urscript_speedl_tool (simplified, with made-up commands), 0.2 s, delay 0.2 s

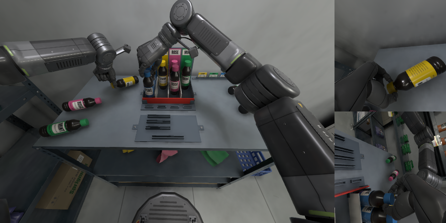R -84 240 429, -31 88 35, -79 -3 -62, 15, tips 14 26 124, 15 67 126, 6 45 62, -11 42 56, -22 42 51. L -282 337 495, 2 100 -2, 70 -2 -71, 13, tips 15 -26 124, 16 -64 126, 6 -44 66, -10 -40 58, -21 -40 53. Base. Head 2 40. Camera 1287, 0 74 67, 100 0 0

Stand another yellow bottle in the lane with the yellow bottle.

right: speedl(in_tool([-0.041, 0.004, -0.079, 0.00, 0.00, 0.00]), a=5)
right: rq_move(196)
right: set_thumb([0.000, -0.005, 0.000])
right: set_index([0.000, 0.014, 0.000])
right: set_middle([0.000, -0.005, 0.030])
right: set_ring([0.001, -0.006, 0.021])
right: set_little([-0.002, -0.005, 0.015])
left: speedl(in_tool([0.083, 0.001, -0.189, 0.02, 0.02, 0.00]), a=5)
left: rq_move(254)
left: set_thumb([0.000, 0.000, 0.000])
left: set_index([0.000, 0.000, 0.000])
left: set_middle([0.000, -0.005, -0.003])
left: set_ring([-0.005, -0.004, -0.003])
left: set_little([0.000, 0.000, 0.000])
set_base([0.000, 0.000, 0.00])
set_head([0.00, 0.00])
